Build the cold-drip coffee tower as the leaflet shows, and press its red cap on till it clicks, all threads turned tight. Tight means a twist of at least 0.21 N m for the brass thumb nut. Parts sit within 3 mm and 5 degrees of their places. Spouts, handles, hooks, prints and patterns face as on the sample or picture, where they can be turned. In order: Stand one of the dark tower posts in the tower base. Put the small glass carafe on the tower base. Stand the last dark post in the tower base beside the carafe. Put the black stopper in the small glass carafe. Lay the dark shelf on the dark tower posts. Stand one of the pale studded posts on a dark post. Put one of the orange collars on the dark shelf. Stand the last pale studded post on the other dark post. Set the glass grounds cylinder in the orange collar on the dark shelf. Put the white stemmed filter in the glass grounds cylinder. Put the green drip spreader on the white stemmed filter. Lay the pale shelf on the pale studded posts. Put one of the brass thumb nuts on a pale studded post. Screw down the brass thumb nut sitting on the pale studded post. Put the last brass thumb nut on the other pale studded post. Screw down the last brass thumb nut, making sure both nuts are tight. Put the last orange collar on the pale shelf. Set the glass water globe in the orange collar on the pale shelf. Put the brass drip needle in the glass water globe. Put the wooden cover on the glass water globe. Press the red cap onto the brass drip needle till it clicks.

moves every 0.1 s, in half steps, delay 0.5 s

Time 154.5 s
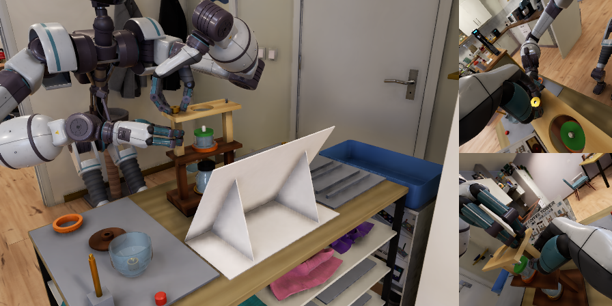C521 R458582502579525555557499418018t521539653i528577654m506577654e287590493 L459561503500600499596500527023t524464653i535421654m508421654e513557602

L498500500498404500500t499499501m501500501
L500500500498402498500t499496501i500503501m501503501
L498498500500402498500
L496500498500400498500t500495500i500504500m500504500
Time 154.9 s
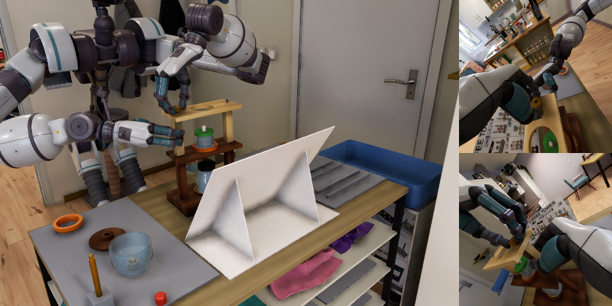C521 R458582502579526555557499418018t521539653i528576654m505577654e287590493 L459561504500600501549499587030t523468653i534417654m508418654e520555617

L498500498500408496500t500496499i499502499m500501499e470470432
L498500498500472496500t501488497i499504498m500504498e494472482
L500502498502548498500t502481495i499507498m500507497
L504502502502592498500t503476492i499510497m499510496
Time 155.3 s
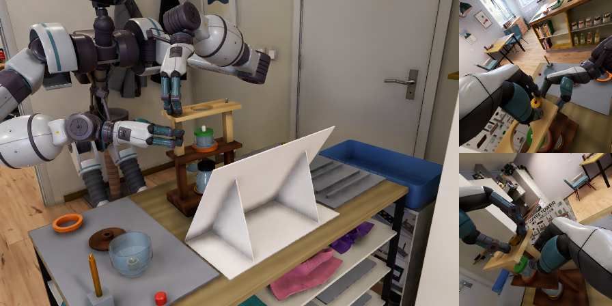C521 R458582502579526555557499418018t521539653i528576654m504577654e287590493 L459561504499600500481500598028t521466654i534417655m509419655e519553613

L506502504500602500500t503473491i498512497m499511496e524522560
L504502498500600502500i498513497m499512496
L502500496500598502500t502476492m500511496
L500500496500598502500t501477492i499512496m500509496
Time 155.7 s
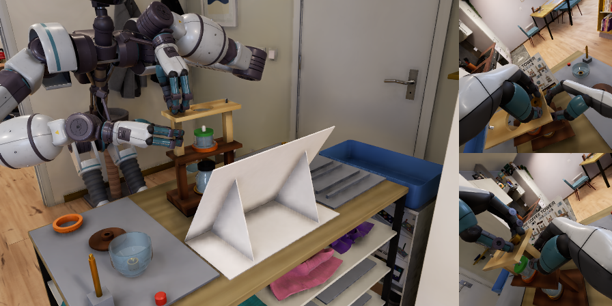C521 R458582502579525555557499418018t521539653i528577654m504577654e287590493 L458561503500600499446500584022t521463653i533420654m509421654e517549609

L502500498500598502500t500480494i499509497m500508497
L502500498500600502500t500484495i499507498m500506498
L502500496502602502500t500486496i499506498m500505498
L500500496502604502500t500494498i499503499m500502499
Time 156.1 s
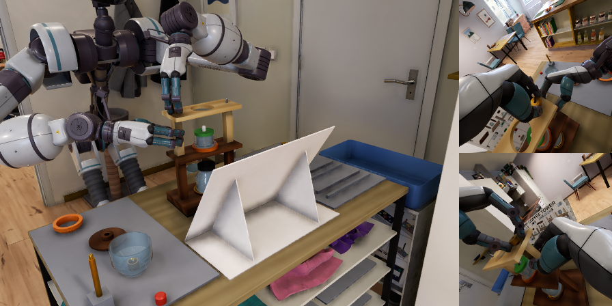C521 R458582502579526555557499418018t521539653i528577654m504577654e287590493 L459561504501600500513500599020t522462653i534421654m508423654e521554617

L500500496502602502500t500499500i500501500m500501500
L498500496502546500500t500501500i501500500m500500499
L498500498502466500500i500499500m500499500e516494526
L502500504502416500500
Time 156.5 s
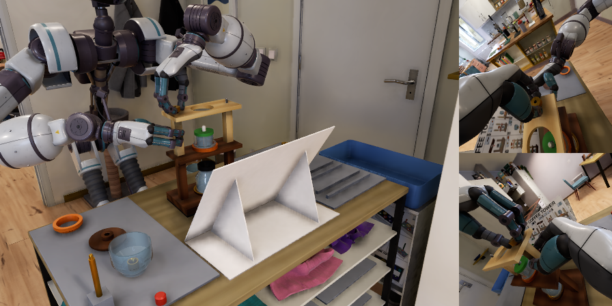C521 R458582502579526555557499418018t521539653i528577654m504577654e287590493 L459561504501600499574500567020t522462653i534421654m509423654e517557611

Rt503535486m501493497 L504498506500402500500t500501500i499498500m500498500
L500498502498400500500t500505500i500495500m500495500
L496500498498402500500t500506500i500494500m500495500
L496502500498404498500t500504500i500497500m500496501e506512520
